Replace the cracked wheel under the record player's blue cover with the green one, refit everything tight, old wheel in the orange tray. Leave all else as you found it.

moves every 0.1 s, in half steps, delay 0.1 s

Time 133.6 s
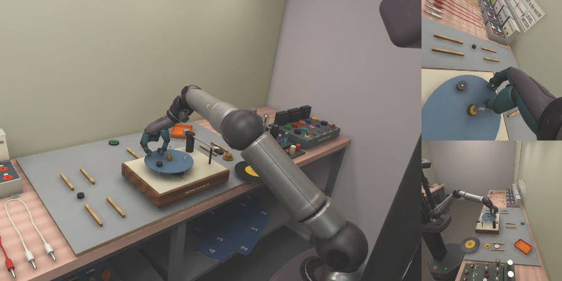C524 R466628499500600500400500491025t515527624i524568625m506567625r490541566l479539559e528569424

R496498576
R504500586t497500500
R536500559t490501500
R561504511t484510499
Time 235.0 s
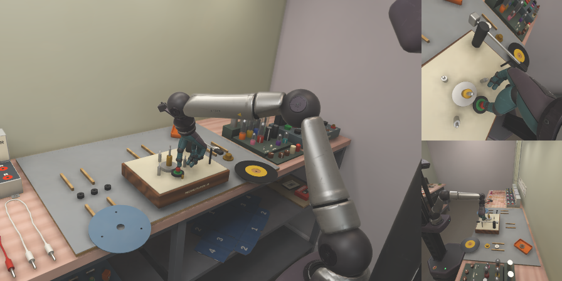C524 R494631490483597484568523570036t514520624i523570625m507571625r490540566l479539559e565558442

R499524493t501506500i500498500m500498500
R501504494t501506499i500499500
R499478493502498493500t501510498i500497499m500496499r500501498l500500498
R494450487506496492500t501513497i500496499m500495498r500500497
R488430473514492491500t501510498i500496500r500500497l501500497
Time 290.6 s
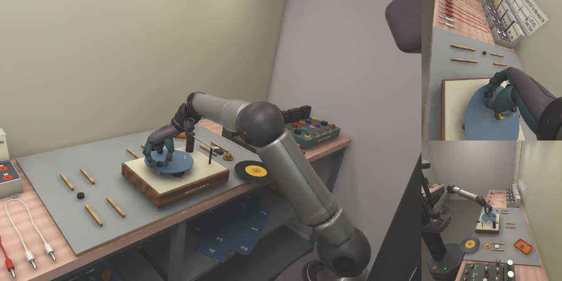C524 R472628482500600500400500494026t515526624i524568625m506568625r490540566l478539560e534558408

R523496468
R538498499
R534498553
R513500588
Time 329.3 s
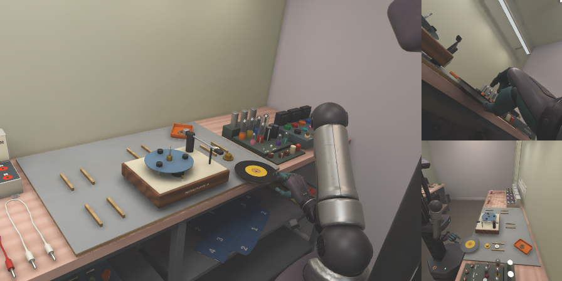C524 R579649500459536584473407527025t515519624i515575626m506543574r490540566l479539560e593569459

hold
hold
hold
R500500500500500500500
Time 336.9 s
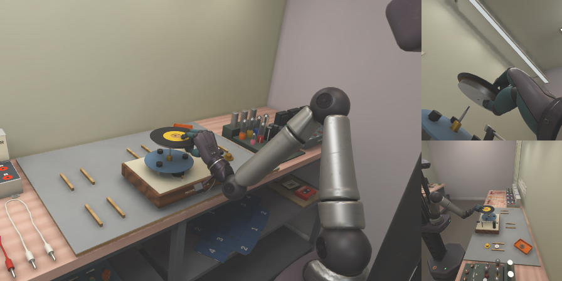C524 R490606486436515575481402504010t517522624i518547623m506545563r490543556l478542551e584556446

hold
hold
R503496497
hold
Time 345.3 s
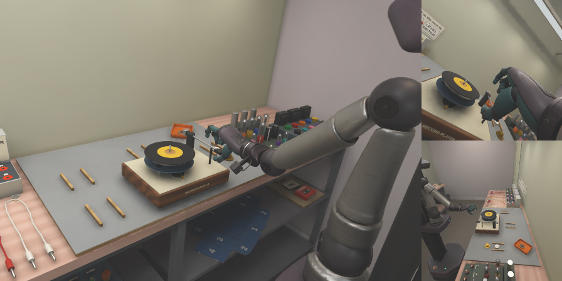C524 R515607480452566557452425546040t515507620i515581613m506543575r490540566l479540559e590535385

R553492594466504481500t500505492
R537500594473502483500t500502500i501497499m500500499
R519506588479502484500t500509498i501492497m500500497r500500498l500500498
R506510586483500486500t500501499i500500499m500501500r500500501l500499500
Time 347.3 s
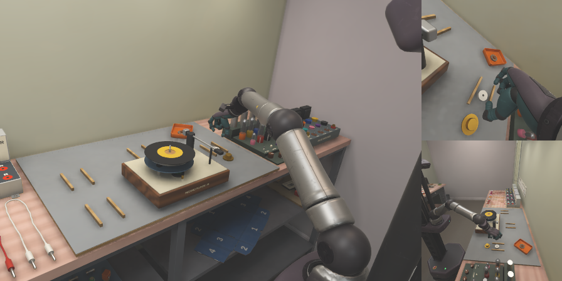C524 R524636566499600502434498575028t516517607i516577607m506543574r490540566l478539559e563579460

hold
hold
hold
hold
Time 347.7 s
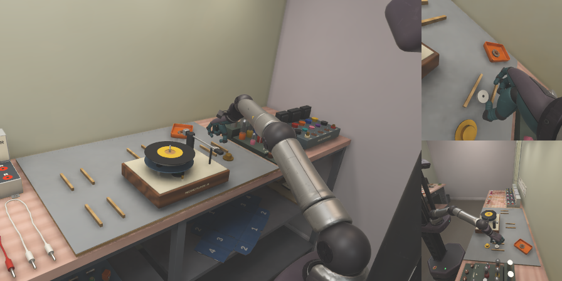C524 R524643571500600501434500575028t516517607i516577607m506543574r490540566l478539559e563589465

hold
hold
R500498497
R499498496
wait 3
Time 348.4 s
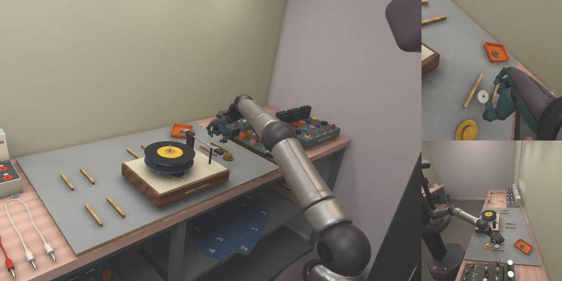C524 R524643571500600501434499575028t516517607i516577607m506543574r490540566l478539559e563589465

R502520496
R502538496
R502548496497500500500
R502544499
R502536499
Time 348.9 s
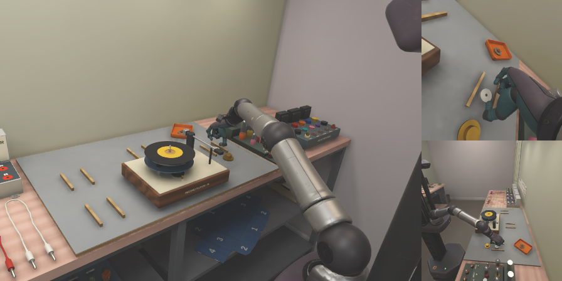C524 R524648570500600500434500575028t516517607i516577607m506543574r490540566l478539559e562590465

R502532499
R500530497500502500500
R500528497t501506499i501494500
R500520497t502512499i502488500
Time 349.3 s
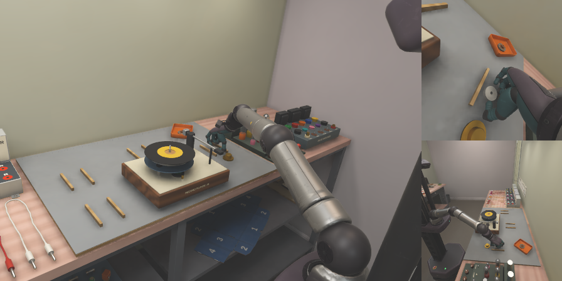C524 R524655570500600499434500575028t516517607i516577607m506543574r490540566l478539559e562592466

R500510497501498502500t501507500i500496500
R500502497t500501499i500500499m500500499r500500499l500500499
Rt500504498i500497498m500500497r500500497l501500497
Rt500507497i501493497
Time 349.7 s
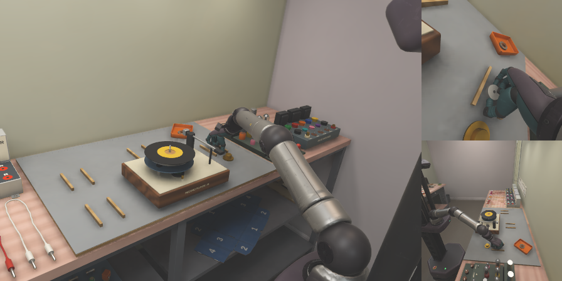C524 R524657570499600500434500575019t517523607i517572607m506543574r490540566l478539559e562592466

Rm500500497r500500497l501501497
Rt501509498i501491498m500500497r500500497
Rm500500497r500500497l500500498
Rm500500497r500500497l500500498
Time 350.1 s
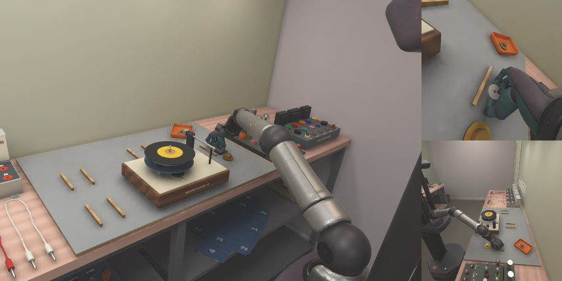C524 R524657570499600500434500575019t517524606i517571606m506544570r490540562l479540556e562592466

R502498499m500500497r500500497l500500498
R500490497
R500480497m500500497r500501498l500501498
R500460497
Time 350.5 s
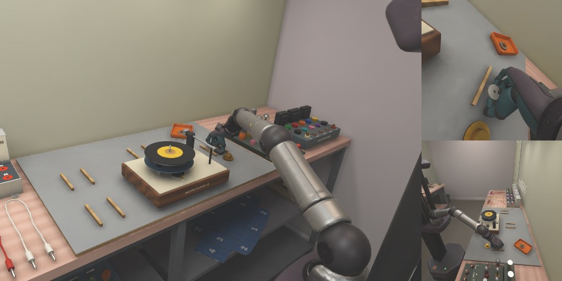C524 R524657570499600500434500575019t517524606i517571607m506544566r490540559l479540553e562593466

R499444496
R497434490m500501498r499501499l500501499
R492426481
R481408464
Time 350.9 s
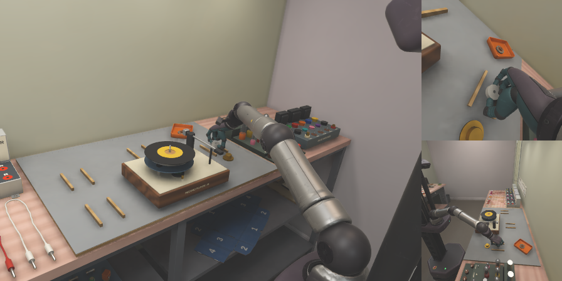C524 R524649570499600500434500575019t517524606i517571607m506544564r490541557l478541552e562590465

R472390448r500501499e486426455
R465374436
R460366427
R456366419
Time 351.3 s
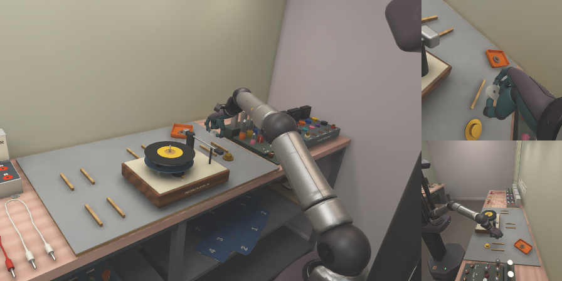C524 R519632563499600500434499575019t517524606i517571607m506545563r490542556l478542551e560578458

R448374410499498498500
R440398394499494498500e464432410
R430424379499492498500e458434397
R425454367500490500500
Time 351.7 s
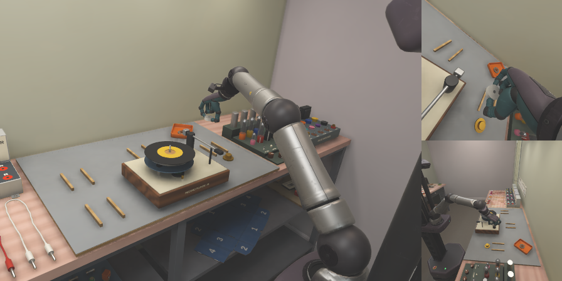C524 R511611548500600500433500574019t517524606i517571607m506545563r490542556l478542551e555565445

R421476362500488500500
R422492359500488500500e472452388
R419498359500486500500
R419498359500488500500e477470394
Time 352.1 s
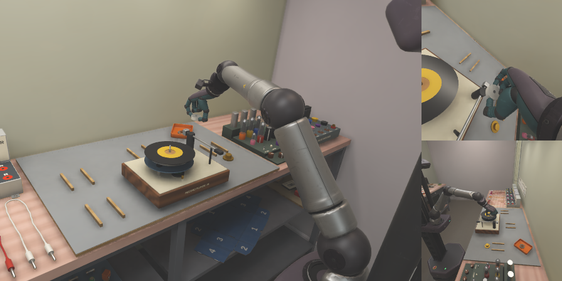C524 R497605525500600500428500570019t517524606i517571607m506545563r490542556l478542551e550554425

R423498364500488500500e485476403
R435504382499490498500e485484419
R449512407499490498500e483494436
R470526442e482502460
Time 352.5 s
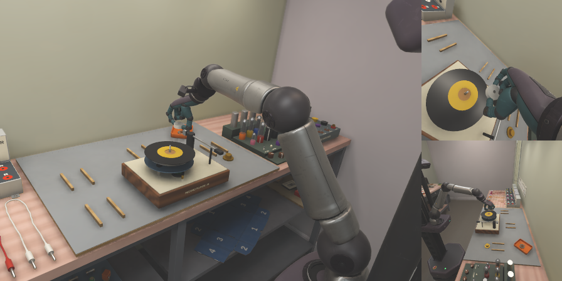C524 R484606502500600500424499565019t517524606i517571607m506545563r490542556l478542551e547549408

R484540469
R495550488
R502550496
R503534500
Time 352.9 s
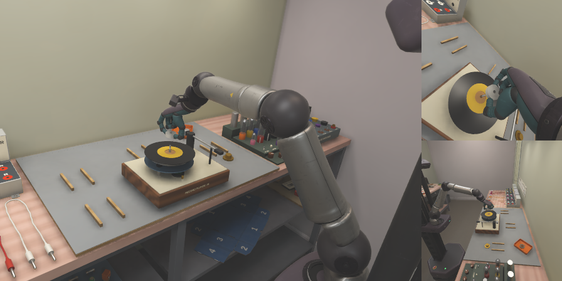C524 R479612494501600500422500563019t517524606i517571607m506545563r490542556l478542551e544549402

hold
hold
hold
hold
hold
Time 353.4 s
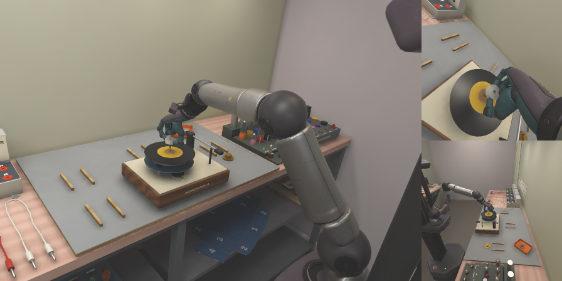C524 R479616494500600500422500563019t517524606i517571607m506545563r490542556l478542551e544550403

R504498502
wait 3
R503504500
R502510499
R502516499
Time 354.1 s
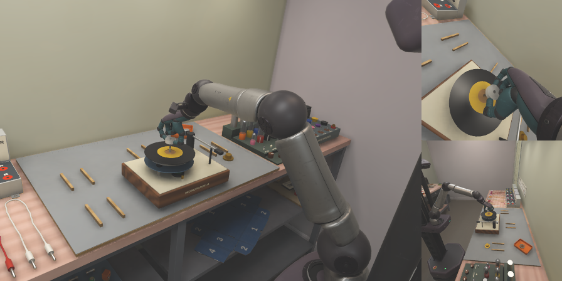C524 R479616495500600500422500563019t517524606i517571607m506545563r490542556l478542551e544550403

R502518499
R503520500
R503520500
R504520499
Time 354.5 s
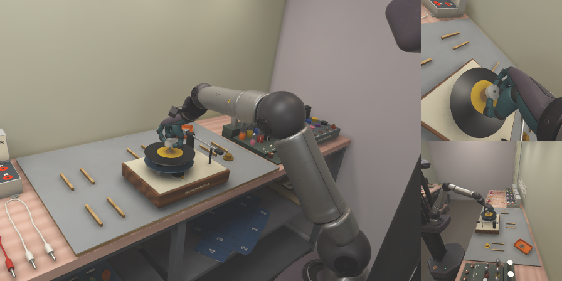C524 R479619494500600500422500563019t517524606i517571607m506545563r490542556l478542551e543550403

R504520499
R503520500
R503518500
R503512500
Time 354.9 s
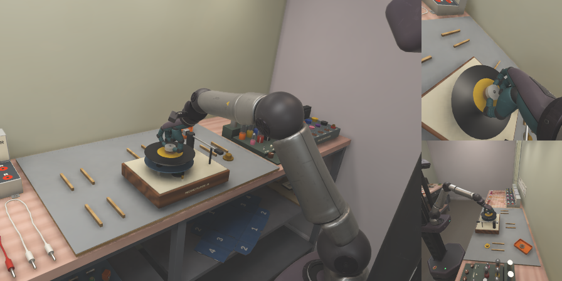C524 R479623494500600500422500563019t517524606i517571607m506545563r490542556l478542551e542551403

hold
hold
hold
R503498500501502502500t500507498i501494498
R503498500501506502500t500502499i500498499
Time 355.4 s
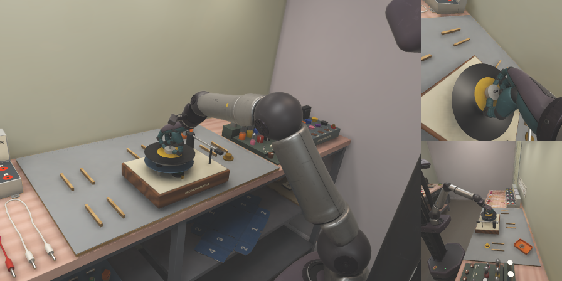C524 R479625494500600500422500563019t517524606i517571607m506545563r490542556l478542551e542551404

Rt500499500i500501500
Rt500497500i500503500
R503498500t499495500i499505500
R503494500t498494500i499506500m500499505r500500503l501498502
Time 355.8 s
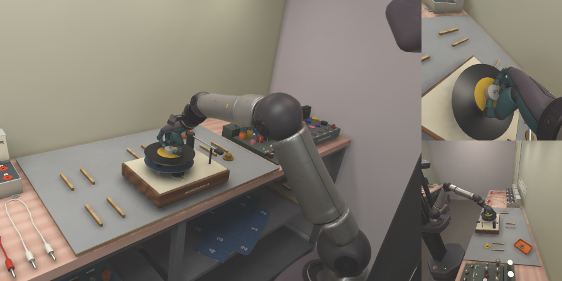C524 R479625495500600500424500564021t517522606i517573607m506545563r490542556l478542551e542551403

R502480499498508501500t499496500i499503500m500498507r500499504l500499503
R502466499498516501500i500501500m500498507r500500505l500498506
R502454499500522500500m500500506r500500504l500500504
R503452500500522500500m500501504r500500503l500500502e480510470
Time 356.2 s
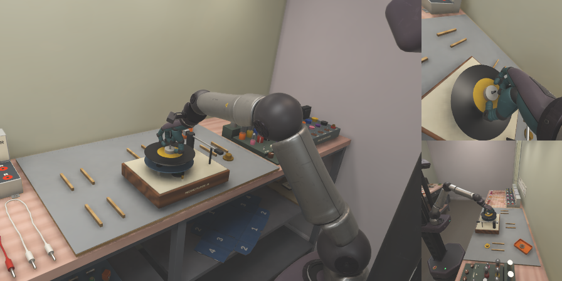C524 R479622495500600500426500567028t516517607i516577607m506542569r490542560l478540555e541551402

R502464499500516500500m500501503r500500502l501500502
Rr500500502l500500502
hold
Rr500499501l500500501
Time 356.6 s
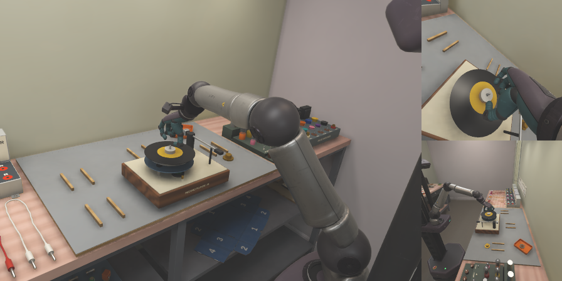C524 R479616494500600500433500575029t516517607i516577607m506543574r490542564l478540558e539552397

Rr500499501
hold
Rt501498504i500503506m500500505
Rt504491512i501512514m499504522
Rt501482516i502522516m498525542
Rt498476511i504523509m499549542r500500501l501499501
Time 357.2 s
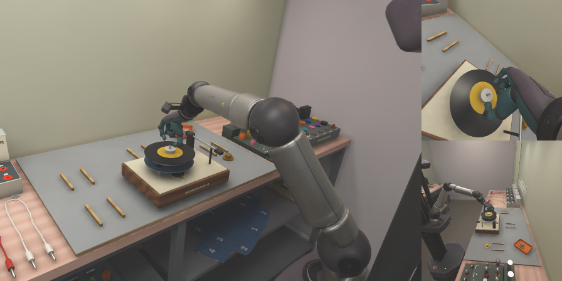C524 R479616494500600500434500575034t517513612i516583615m506543583r490541565l478540559e539553397

Rt498482505i506511503m500549527r500499501
Rt499490500i506504500m502535507
Rt499496499m502519500
Rm501510499
